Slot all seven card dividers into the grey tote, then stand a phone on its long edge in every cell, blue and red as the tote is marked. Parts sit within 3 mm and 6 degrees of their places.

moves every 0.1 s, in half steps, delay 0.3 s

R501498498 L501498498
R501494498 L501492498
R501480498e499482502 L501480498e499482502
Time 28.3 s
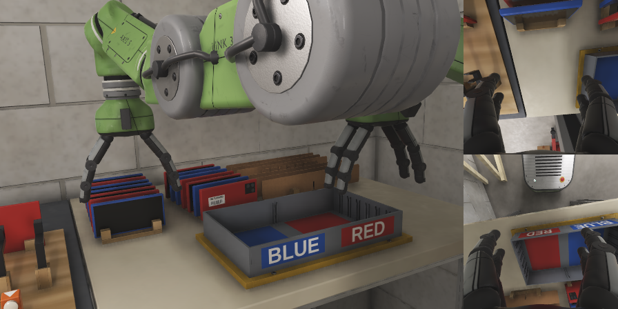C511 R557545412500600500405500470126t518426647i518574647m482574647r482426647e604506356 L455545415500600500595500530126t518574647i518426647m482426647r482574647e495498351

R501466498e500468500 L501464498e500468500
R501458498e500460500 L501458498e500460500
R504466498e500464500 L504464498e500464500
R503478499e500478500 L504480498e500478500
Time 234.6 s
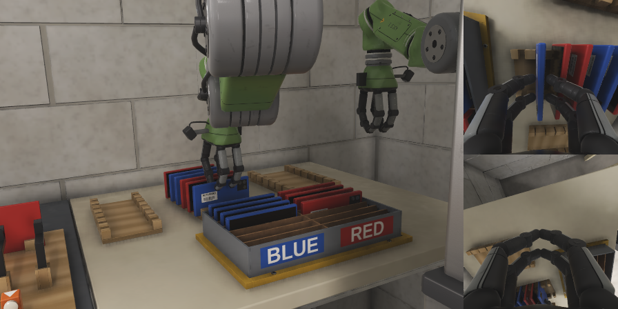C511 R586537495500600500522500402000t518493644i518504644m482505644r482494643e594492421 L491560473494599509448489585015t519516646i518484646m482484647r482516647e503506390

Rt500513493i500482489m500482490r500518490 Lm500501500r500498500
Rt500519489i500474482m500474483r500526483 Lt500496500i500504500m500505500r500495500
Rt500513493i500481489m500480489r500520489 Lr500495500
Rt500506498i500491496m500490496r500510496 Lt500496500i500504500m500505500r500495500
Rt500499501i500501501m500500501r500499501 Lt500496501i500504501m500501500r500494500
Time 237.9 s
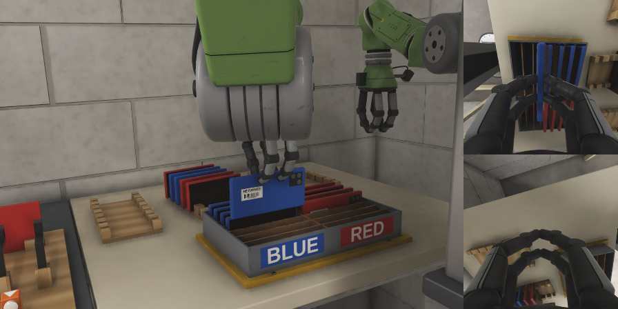C511 R586537495500600500522500402000t518493644i518504644m482505643r482494643e594492421 L513542417496600508457491590004t519510645i518489646m482489646r482509646e506503339

Rt500506498i500493496m500493496r500507496
Rt500515493i500480488m500480488r500519489
Rt500519489i500474482m500474482r500526483
Rt500514493i500480488m500480488r500519489
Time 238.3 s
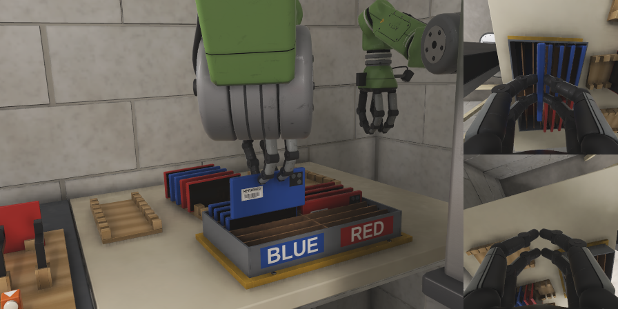C511 R586537495500600500522500402000t518490645i518506645m482508645r482492645e594492421 L513542417496600507457492590004t519510645i518489646m482489646r482509646e506503339

Rt500506497i500490495m500490495r500509496
Rt500499501i500500501m500500501r500499501
Rt500497501i500503502m500503502r500497502
Ri500502501
hold
Rt500509496i500487494m500487494r500513494
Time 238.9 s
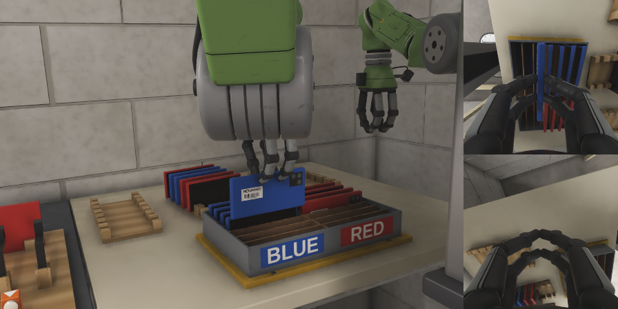C511 R586537495500600500522500402000t518492644i518505645m482506644r482493644e594492421 L513542417496600507457492590004t519510645i518489646m482489646r482509646e506503339

Rt500518491i500476485m500476485r500524486
Rt500519490i500474483m500474483r500526484
Rt500511494i500484491m500484491r500516491
Rt500503498i500494497m500494497r500506497
Rt500497500i500502501m500502501r500498501
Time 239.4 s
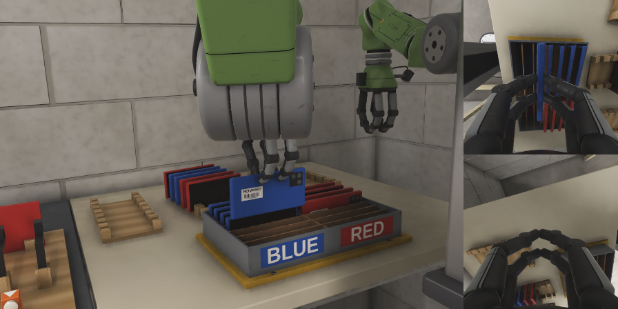C511 R586537495500600500522500402000t518493644i518504644m482505643r482495643e594492421 L513542417496600507457492590004t519510645i518489646m482489646r482509646e506503339

Rt500497501i500503501m500502501r500498501
Ri500502501m500502501r500498501
Rt500507498i500492496m500492496r500508496
Rt500516492i500479488m500480488r500520488
Rt500520489i500474483m500474483r500526483
Rt500513493i500481489m500482490r500518490
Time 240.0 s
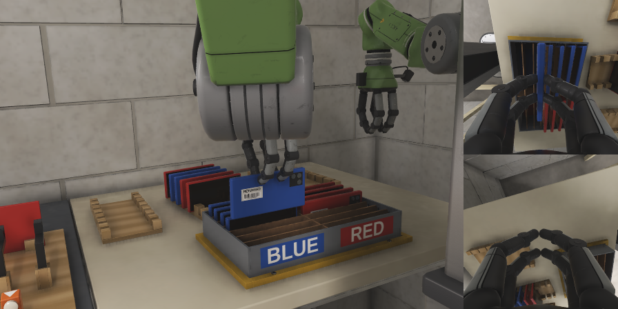C511 R586537495500600500522500402000t518490645i518506645m482507644r482492644e594492421 L513542417496600507457492590004t519510645i518489646m482489646r482509646e506503339

Rt500506497i500491495m500491496r500509496
Rt500498501i500501501m500502502r500498502
Rt500497501i500502502m500503502r500497502
Ri500502501
Rt500501499i500498499m500498499r500502499
Rt500511495i500485492m500485492r500515492
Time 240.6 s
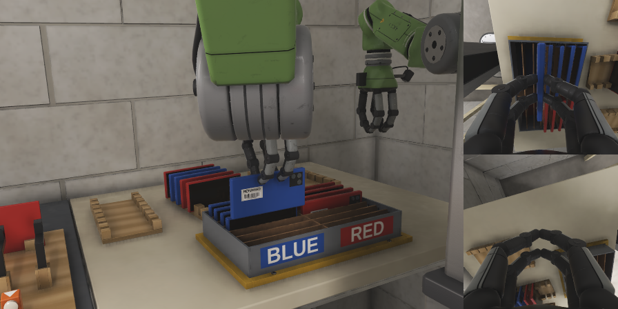C511 R586537495500600500522500402000t518491644i518505644m482506644r482493644e594492421 L513542417496600507457492590004t519510645i518489646m482489646r482509646e506503339

Rt500519490i500475484m500474484r500526484
Rm500476485
Rt500509495i500486492m500486493r500514493
Rt500502499i500496498m500496498r500504498
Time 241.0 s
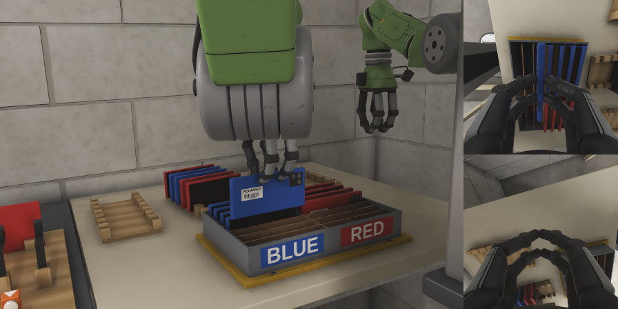C511 R586537495500600500522500402000t518493644i518503644m482505643r482495643e594492421 L513542417496600507457492590004t519510645i518489646m482489646r482509646e506503339

Rt500497501i500502501m500503501r500497501
Ri500502501r500498501
hold
Rt500506497i500491496m500490496r500510496 L501508498
Rt500515492i500479487m500478488r500522488 L502522501
Rt500519490i500475483m500473484r500526484 L502536501
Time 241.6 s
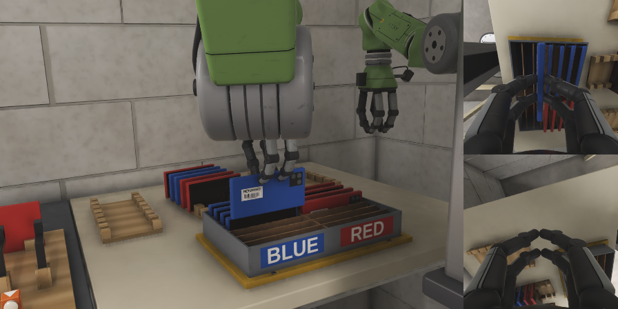C511 R586537495500600500522500402000t518490645i518506645m482507644r482492644e594492421 L513542417496600507457492590004t519510645i518489646m482489646r482509646e506503339

Rt500512494i500483490m500482490r500518490 L502546496
Rt500505498i500493497m500492496r500509496 L503550495504502500500
Rt500497501i500503502m500502501r500499501 L503550495506502501500
Rt500497501i500503502m500502501r500498501 L502542492507500503500
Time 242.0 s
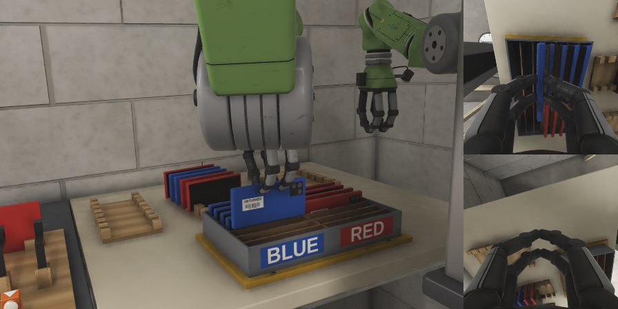C511 R586537495500600500522500402000t518493643i518503643m482504643r482494643e594492421 L514548417496600507457492590004t519510645i518489646m482489646r482509646e506505339

L502534492507500503500
Rt500503499i500496498m500497498r500503498 L503524495505500503500
Rt500512495i500484491m500485492r500515492 L502516496
Rt500520490i500473483m500475484r500525484 L501508498
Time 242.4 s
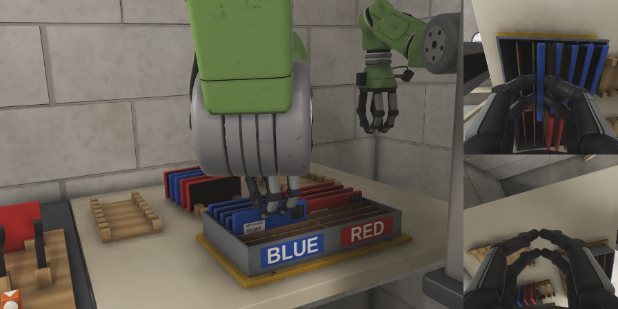C511 R586537495500600500522500402000t518490645i518506645m482507644r482492645e594492421 L514558416495599511458488590004t519510645i518489646m482489646r482509646e505510335

Rt500517491i500477485m500479486r500522486
Rt500509496i500486493m500488494r500512494
Rt500501499i500496498m500498499r500502499
Rt500497501i500502501m500504502r500496502
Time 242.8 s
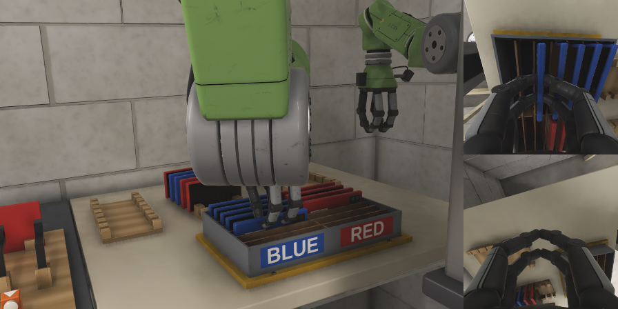C511 R586537495500600500522500402000t518493644i518504644m482505642r482494643e594492421 L514561416494599512458486590004t519510645i518489646m482489646r482509646e505511333

Ri500502501
Rt500499500
Rt500504498i500495498m500495498r500505498 Lt500482490m500530483r500472483
Rt500513494i500482490m500482491r500518491 L499500497t500491496i500515493m500515493r500485493
Rt500520489i500473482m500472483r500528483 Lt500501500i500500501m500501500r500499500
Rt500515492i500479487m500479488r500522488 Li500499500m500499500r500501500
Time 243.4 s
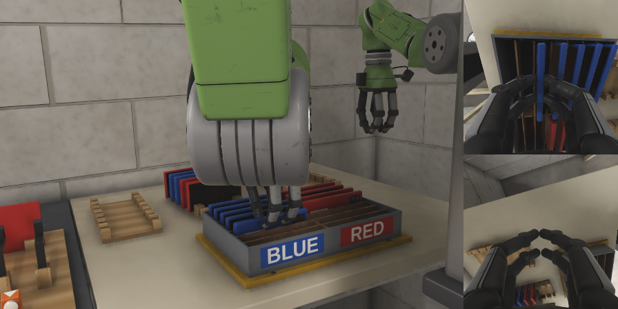C511 R586537495500600500522500402000t518490645i518506645m482508644r482491645e594492421 L514561416494599512458486590004t519510645i518489646m482489646r482509646e505511333

Rt500507497i500488494m500489495r500512495 Lt500501500i500498500m500499500r500501500
Rt500499500i500499500m500499500r500502500 Lt500501499i500498499m500498499r500501499
Rt500497501i500502501m500502502r500498501 Lt500502500m500498500r500502500
Ri500502501m500502501 Lt500502500i500499500m500498500
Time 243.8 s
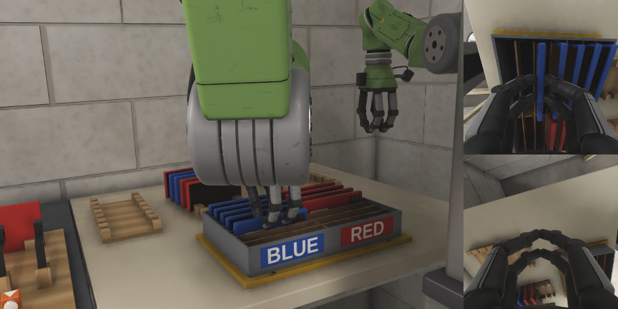C511 R586537495500600500522500402000t518493644i518504644m482505643r482494644e594492421 L514561416494599512458486590009t519512646i518487646m482487647r482512647e505511333

Lt500501500m500499500r500501500
Rt500509496i500488494m500488494r500512494 L501498498t500499500
Rt500518491i500476485m500477486r500524486 L500494500t500499500
Rt500519489i500474482m500474483r500526483 L499490502
